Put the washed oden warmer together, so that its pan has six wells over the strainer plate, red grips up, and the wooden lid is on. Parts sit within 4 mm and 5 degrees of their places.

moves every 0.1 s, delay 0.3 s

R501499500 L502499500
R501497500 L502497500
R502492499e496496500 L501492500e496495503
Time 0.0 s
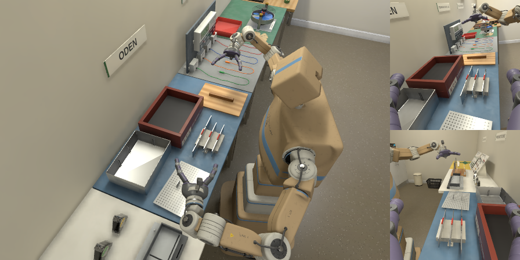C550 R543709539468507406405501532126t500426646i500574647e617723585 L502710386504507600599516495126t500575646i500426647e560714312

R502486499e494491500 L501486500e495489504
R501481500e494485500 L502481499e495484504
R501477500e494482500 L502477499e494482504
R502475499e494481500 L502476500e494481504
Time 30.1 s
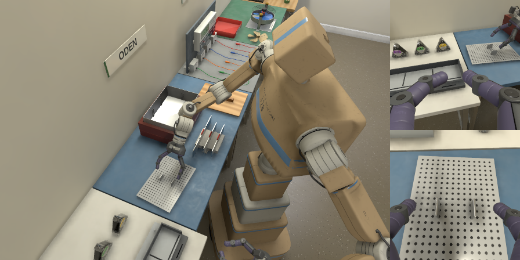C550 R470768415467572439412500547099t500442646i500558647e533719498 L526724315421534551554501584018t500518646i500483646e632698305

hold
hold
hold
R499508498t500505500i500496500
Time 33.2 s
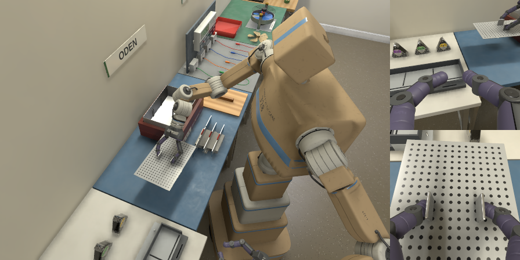C550 R469746426469572438411499545061t500461646i500539646e527713507 L525725314421534551554500584018t500518646i500483646e631698305

R502487555500498499500e503474552
R502492556e508474550
R501495557500498499500e514480544
R501498556e516486535
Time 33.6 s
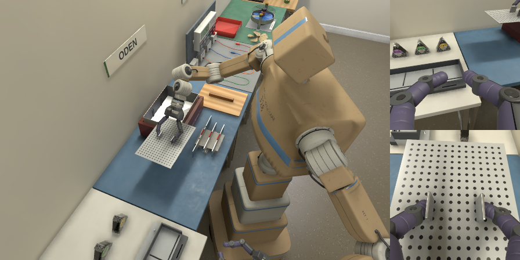C550 R469737448470572437410499543061t500461646i500539646e526703529 L525724314421534551554500584018t500518646i500483646e631698305

R501502556500499500500e518489531
R501504555500499500500e518489527
R501506555500498500500e517483526
R501508554e514482522
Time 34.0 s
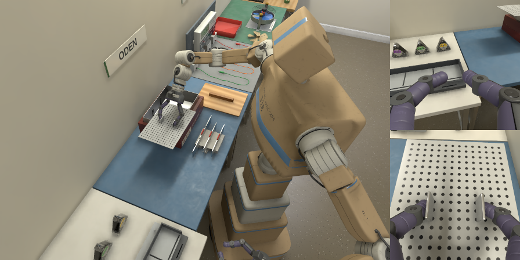C550 R469736472472572437409500541061t500461646i500539646e534696546 L525724314421534551554500584018t500518646i500483646e631698304

R501509553
R501511551500499500500
R502510543
R501507531
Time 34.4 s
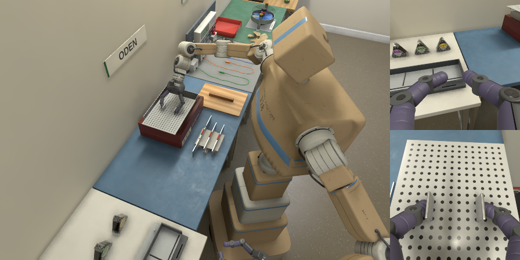C550 R470739492473572436408500539061t500461646i500539646e539691554 L525724315421534551554500584018t500518646i500483646e631698304

R501504519
R501501508
hold
hold
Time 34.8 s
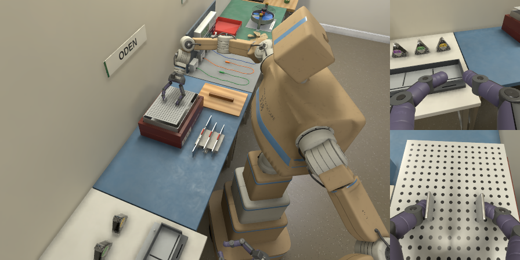C550 R470744511474572435407500538061t500461646i500539646e542688557 L525724315421534551554500584018t500518646i500483646e631698304

hold
hold
R501498499
R501499498
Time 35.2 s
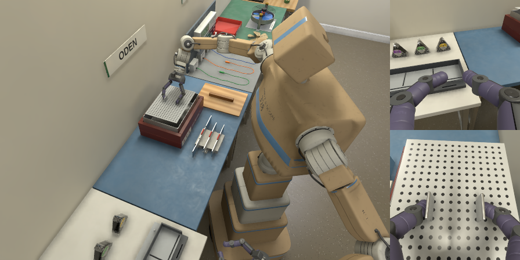C550 R470745513473572436408500538061t500461646i500539646e541687557 L525724315421534551554500584018t500518646i500483646e631698304

hold
hold
hold
R503502501501501501500
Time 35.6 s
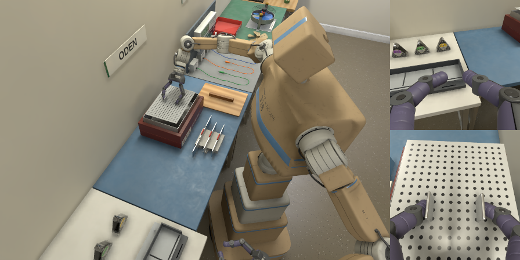C550 R470745512474572436408500538061t500461646i500539646e541688557 L525724315421534551554500584018t500518646i500483646e631698304

R505507501
R504513501
R502518500
R501522500
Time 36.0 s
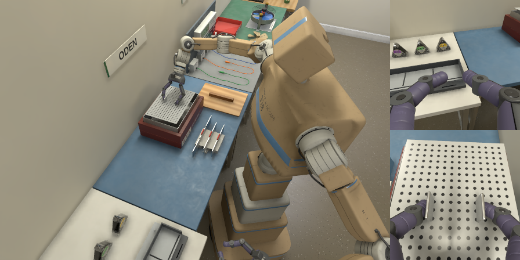C550 R470746512473572437408499539061t500461646i500539646e543689558 L525724315421534551554500584018t500518646i500483646e631698304

R501524500
R501522500
R501519500
R502515500
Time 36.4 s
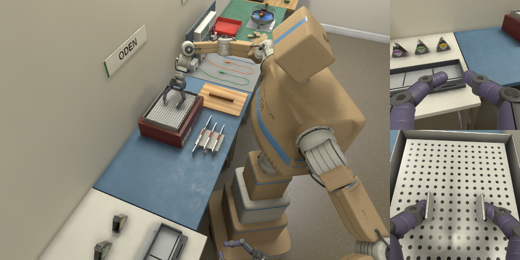C550 R470754512473572437408499539061t500461646i500539646e542691556 L525724315421534551554500584018t500518646i500483646e631698304

R502511501
R502508500
R501505500
R501503500
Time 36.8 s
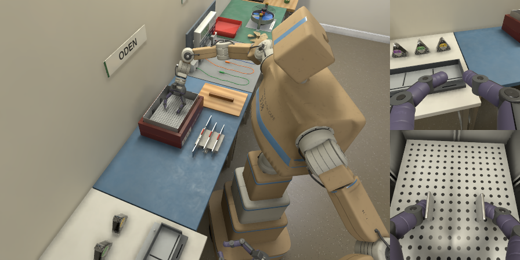C550 R470764512472572436408499539061t500461646i500539646e541695553 L525724315421534551554500584018t500518646i500483646e631698304

R501502500
R501501500
hold
hold
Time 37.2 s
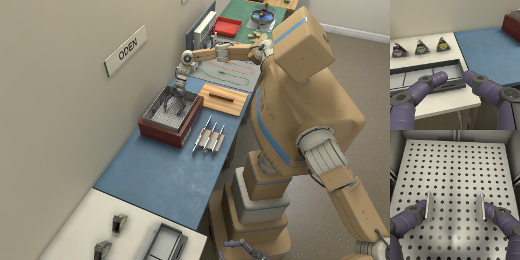C550 R470767512472572437408499539061t500461646i500539646e540696552 L525724315421534551554500584018t500518646i500483646e631698304

Rt500515498i500477496
Rt500499500i500499500
Rt500498500i500502500
R501496500t500496500i500504500
R502486500t500492500i500508500
R502475500t500491500i500508500
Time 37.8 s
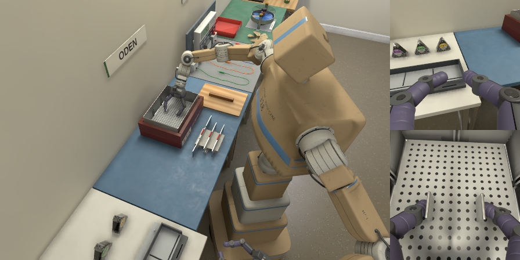C550 R470767512472572437408499539064t500459646i500540647e540696551 L525724314421534551554500584018t500518646i500483646e631698304

R502466501t500495500i500505500
R502461500t500507500i500493500
R505466497t500513500i500488500
R511476493499500500500t500512500i500488500
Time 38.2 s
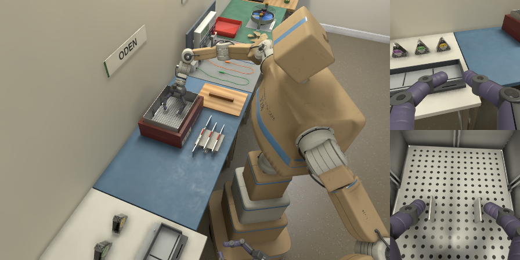C550 R470762512472572437408499539078t500452646i500547647e542695554 L525724314421534551554500584018t500518646i500483646e631698304

R523484485498500501500t500511500i500488500
R534488478496500501500t500511500i500488500
R540492474495500501500t500512500i500488500e533493519
R543496471495499502500t500512500i500488500
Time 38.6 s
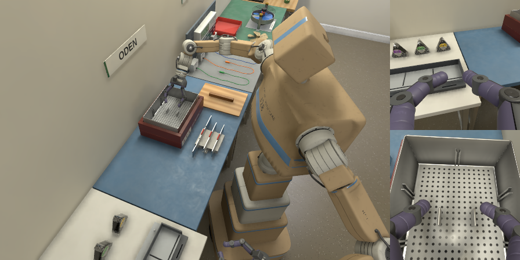C550 R472749511472572437408499539060t500462646i500538647e545690558 L525724314421534551554500584018t500518646i500483646e631698304

R543501470495499502500t500504499i500494499
R543505471494499502500t500513495i500480493
R542510472494499502500t500504499i500495499
R540515473495499502500t500513496i500482494
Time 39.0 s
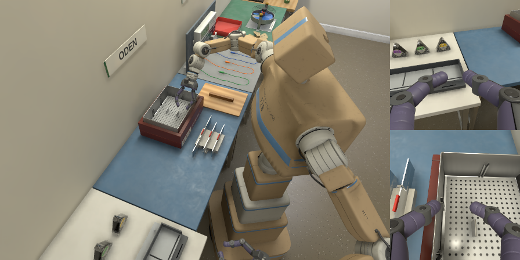C550 R488745500470569434408499540033t500476646i500525647e559688566 L525724315421534551554500584018t500518646i500483646e631698304

R535523477495500502500t500497503i500506504
R527529483495500501500t500504499i500493498
R517527490t500493503i500510504
R508521496
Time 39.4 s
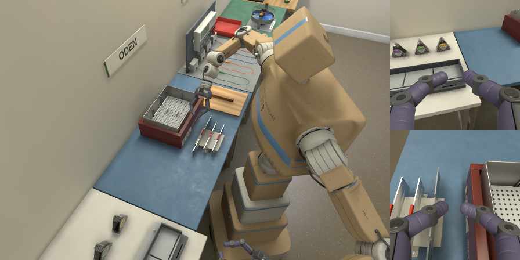C550 R506750487469563429408499539011t500485644i500513644e568685569 L525724314421534551554500584018t500518646i500483646e631698304

R503511499
R502503500
hold
hold
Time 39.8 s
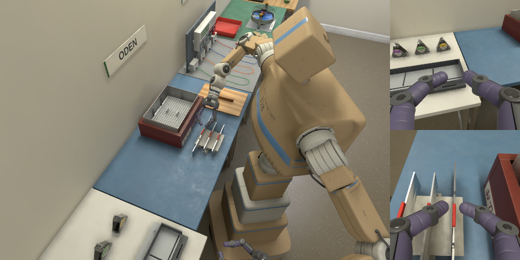C550 R513761482469559426408500539016t500482645i500515646e573694567 L525724314421534551554500584018t500518646i500483646e631698304

hold
hold
R500499501
R500499502
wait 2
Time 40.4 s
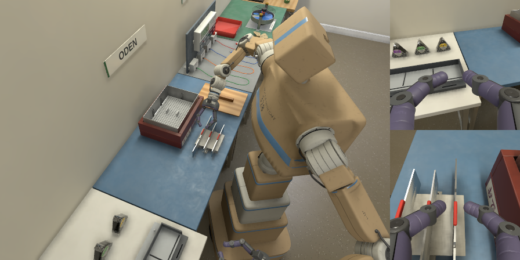C550 R514762482469560426408500539022t500481646i500519647e573695567 L525724314421534551554500584018t500518646i500483646e631698304

hold
R499509497499500501500t500503499i500496498
R498518494t500509497i500486495
R499519495t500504499i500494498
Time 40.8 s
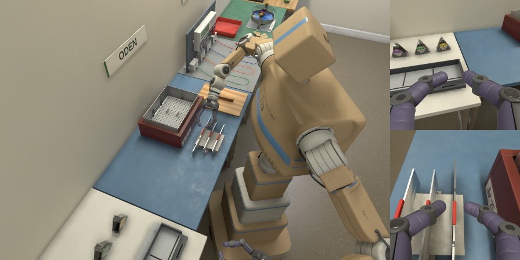C550 R513762482469560426408500539022t500481646i500519647e573694567 L525724314421534551554500584018t500518646i500483646e631698304

R501515498t500509497i500487495
R501510500t500501502i500501503
R501506501
R501504501t500502499i500497499
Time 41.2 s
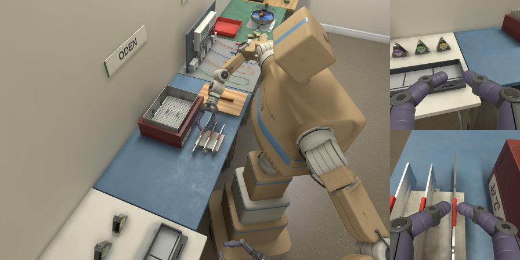C550 R512769480469559425408500539007t500486644i500510644e573701563 L525724314421534551554500584018t500518646i500483646e631698304

Rt500515493i500479489
Rt500523488i500468480
Rt500516493i500477489
Rt500510496i500484493
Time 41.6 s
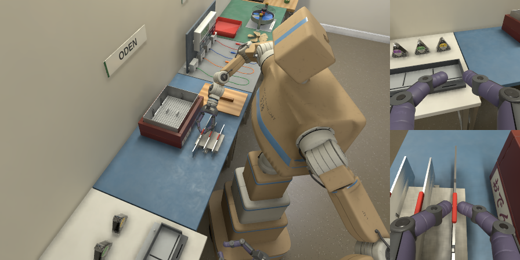C550 R512772480469559425408500539002t500490644i500508644e573703562 L525724314421534551554500584018t500518646i500483646e631698304

hold
R501497501
R502485501t500511495
R501471501
R498458503
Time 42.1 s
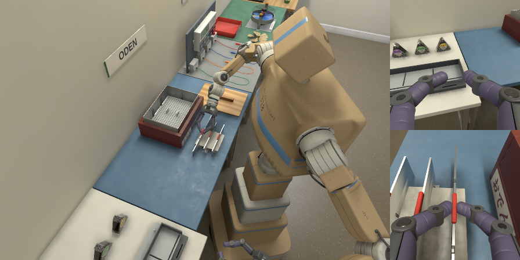C550 R512772480469559425408500539001t500490645i500507645e573703562 L525724314421534551554500584018t500518646i500483646e631698304

R494450506
R488448510500500501500t500514493i500480489
R481452515t500517491i500476486
R473458521500500500500t500520489i500473483
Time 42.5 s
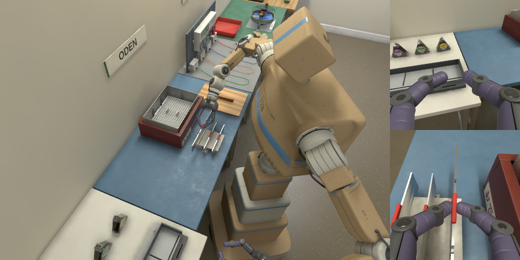C550 R512759481468559426408500539001t500490645i500507645e573696566 L525724314421534551554500584018t500518646i500483646e631698304

R468464525t500522487i500469480
R465471528501501500500t500524485i500466476
R462477530501501501500t500525485i500464475
R459482532501501501500t500525485
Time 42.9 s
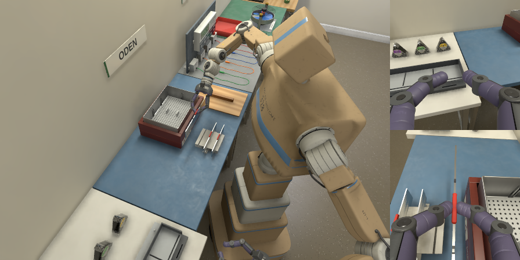C550 R502739488468559426408499539000t500491644i500507645e568679571 L525724314421534551554500584018t500518646i500483646e631698304

R460490531
R460498530
R463505527
R475512519
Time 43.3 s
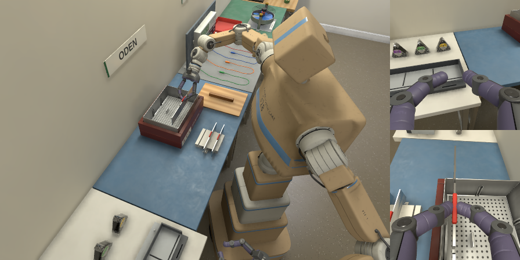C550 R485731502467560427408498540000t500491644i500507644e563681569 L525724315421534551554500584018t500518646i500483646e631698304

R487515510
R496510504
hold
hold
